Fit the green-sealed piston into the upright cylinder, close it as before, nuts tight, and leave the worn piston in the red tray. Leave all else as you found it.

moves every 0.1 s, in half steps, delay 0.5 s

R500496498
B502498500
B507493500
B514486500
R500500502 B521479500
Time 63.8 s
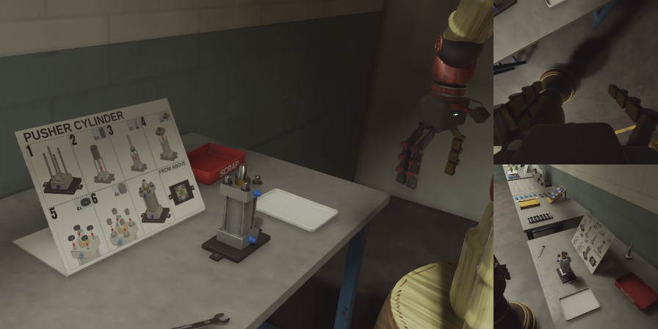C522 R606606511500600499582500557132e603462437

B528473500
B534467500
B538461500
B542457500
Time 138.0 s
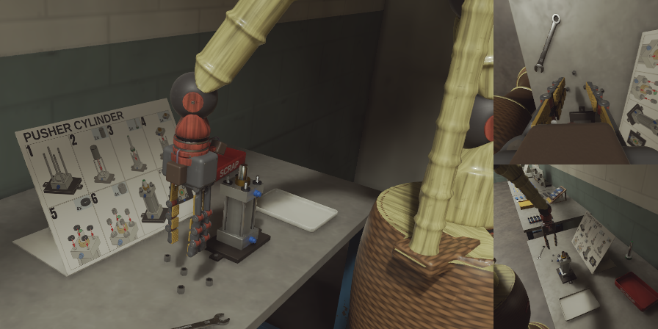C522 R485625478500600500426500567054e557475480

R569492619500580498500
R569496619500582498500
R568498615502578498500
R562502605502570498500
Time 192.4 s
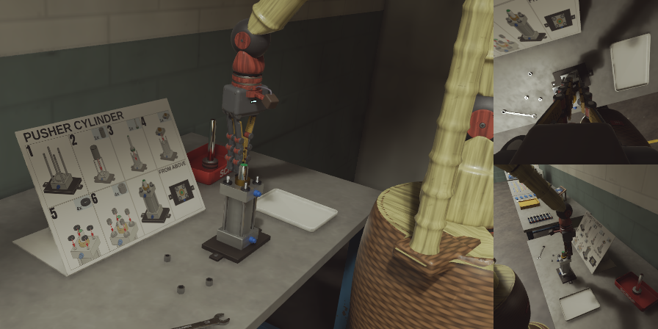C522 R508614535500600500575500566012e572468503

R504500503
R506500503
R506500501
R508500501
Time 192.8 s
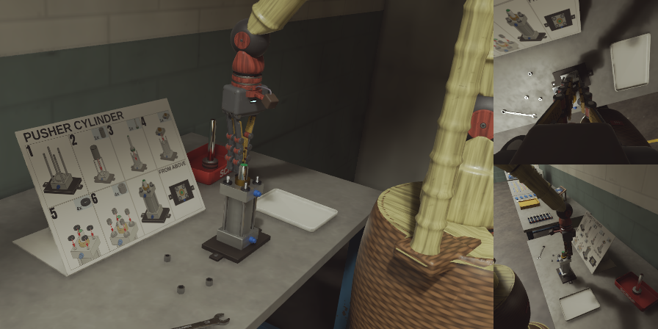C522 R508614535500600500575500566012e572468503

R508500500
hold
R507502497
R505502495
R505500495500502500500
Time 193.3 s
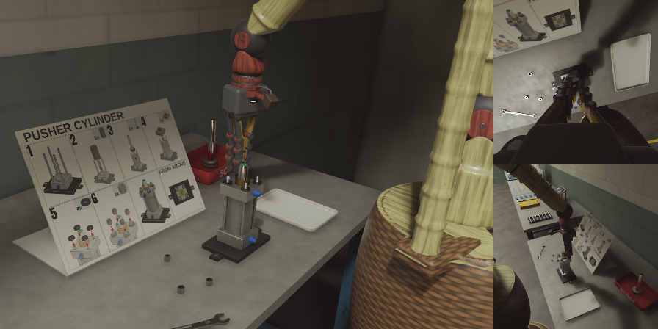C522 R508614535500600500575500566012e572468503

R503502494
hold
hold
hold
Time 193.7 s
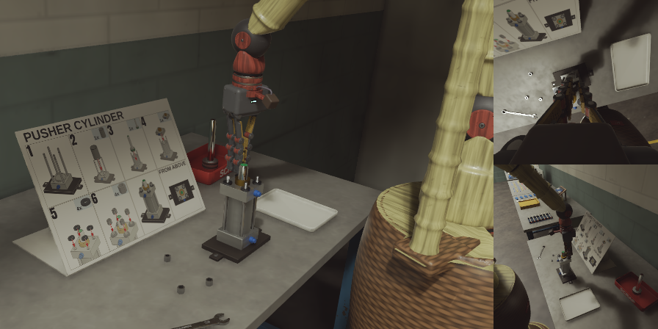C522 R508614535500600500575500566012e573468503

R501502494
R499502494
R502496498500500500500
hold
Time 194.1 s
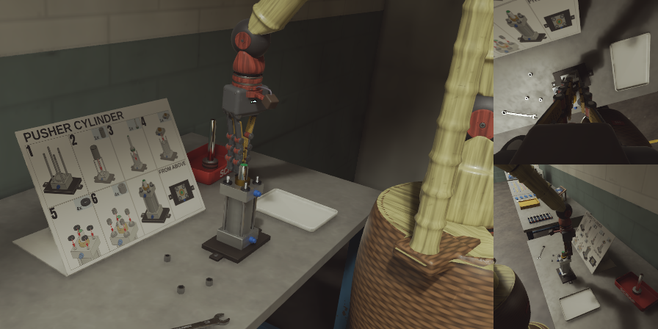C522 R508614535500600500576500565012e572468503

hold
hold
hold
R504498501500542502500
R506498501498582502500
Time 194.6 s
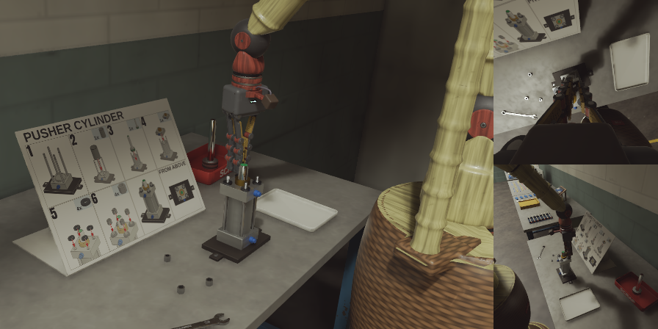C522 R508614535500600500575499566012e572468503

R508498501498604502500
R508498501498606502510
R508498501500606502506
R508500501500600500500
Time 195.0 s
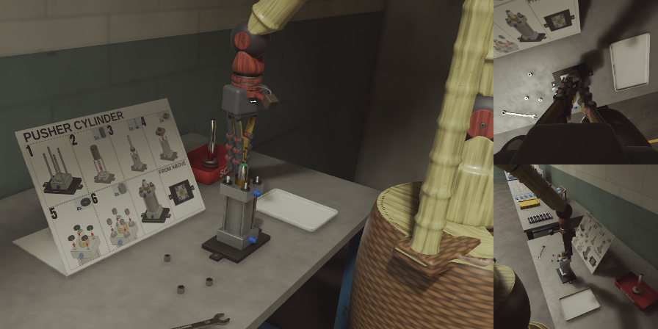C522 R508614535500600500581500559012e572468503

R506500501500564500500
R507500503
R515498515500492500500
R521500526500474500500
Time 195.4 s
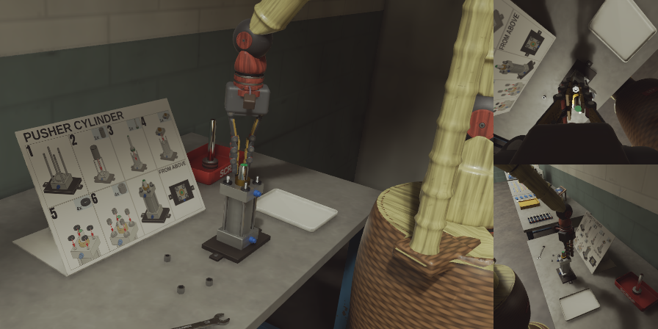C522 R509614535500600500599500489012e573467503

R505502525500466500500
R486504512500466500500
R477502479500478500500
R482498454502490500500
